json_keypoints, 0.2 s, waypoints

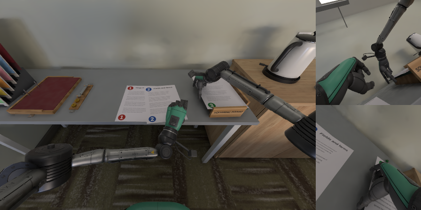R 701 -230 41, 0 0 -100, 100 4 0, 72, tips 15 -12 123, 15 106 124, 6 44 75, -10 40 67, -21 39 60. L 532 -125 93, 86 -41 -31, -28 12 -95, 10, tips 15 -29 125, 15 -65 125, 6 -43 75, -10 -40 66, -21 -39 60. Base. Head 0 36. Camera 166 0 484, 69 0 -72, 0 -100 0
{"right": {"points": [701.7, -229.9, 161.4, 655.2, -232.3, 41.6, 747.1, -228.6, 41.2], "thumb": [14.9, -12.3, 122.8], "index": [15.5, 105.7, 123.7], "middle": [6.5, 43.6, 74.6], "ring": [-9.6, 39.9, 66.6], "little": [-20.8, 39.1, 59.6]}, "left": {"points": [428.1, -76.0, 129.8, 527.2, -122.9, 78.7, 535.8, -126.4, 107.6], "thumb": [15.1, -28.8, 124.7], "index": [15.5, -64.9, 125.4], "middle": [6.5, -43.3, 74.6], "ring": [-9.9, -40.2, 66.2], "little": [-21.1, -39.1, 59.5]}, "base": [0.0, 0.0, 0.000], "head": [-0.002, 0.626]}

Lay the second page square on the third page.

{"right": {"points": [699.5, -234.3, 161.9, 652.8, -236.0, 42.1, 744.9, -233.7, 41.7], "thumb": [14.9, -13.2, 122.4], "index": [15.4, 106.5, 123.3], "middle": [6.5, 43.5, 74.5], "ring": [-9.8, 40.0, 66.7], "little": [-21.0, 39.0, 59.7]}, "left": {"points": [428.6, -75.0, 129.9, 527.2, -122.9, 78.7, 535.7, -126.5, 107.7], "thumb": [15.1, -28.9, 124.7], "index": [15.4, -65.2, 125.4], "middle": [6.1, -43.3, 74.4], "ring": [-9.9, -40.2, 65.9], "little": [-21.3, -39.1, 58.9]}, "base": [-0.1, 0.3, 0.000]}
